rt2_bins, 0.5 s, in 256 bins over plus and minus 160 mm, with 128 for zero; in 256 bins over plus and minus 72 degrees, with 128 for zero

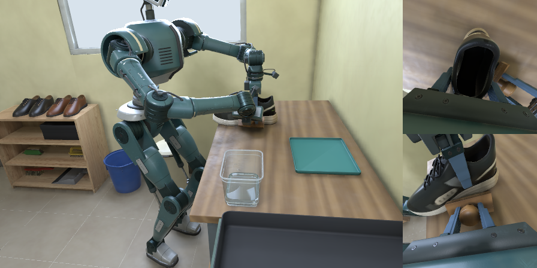R 460 19 47, -16 75 -64, 99 16 -5, 37. L 444 111 74, -1 1 -100, 34 -94 -2, 70. Base. Camera 853 -1054 517, -46 78 -42, 87 48 -7

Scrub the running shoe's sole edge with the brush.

0 200 159 130 130 128 128 255 128 128 128 128 128 128 114 128 128 128
